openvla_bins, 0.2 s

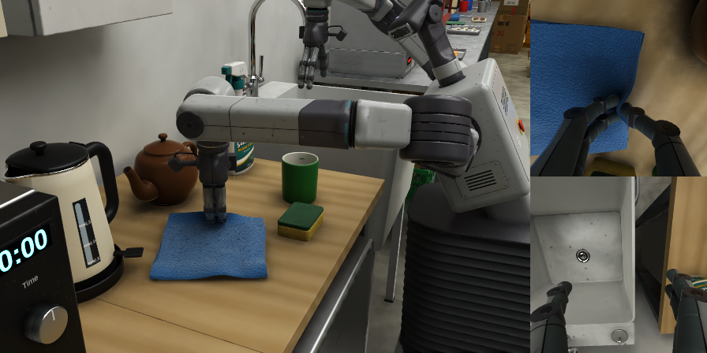R 135 -269 1388, 1 92 40, -42 37 -83, 126, tips 0 -75 146, 12 74 147, -12 74 147. L -94 74 1006, 0 87 50, -3 -50 87, 0, tips 0 10 146, 12 -7 147, -12 -4 146. Camera 501, 0 -92 -40

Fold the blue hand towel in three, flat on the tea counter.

128 128 128 128 128 128 255 128 128 128 128 128 128 128 128 128 128 131 130 128 128 128 0 128 133 129 128 123 129 128 122 129
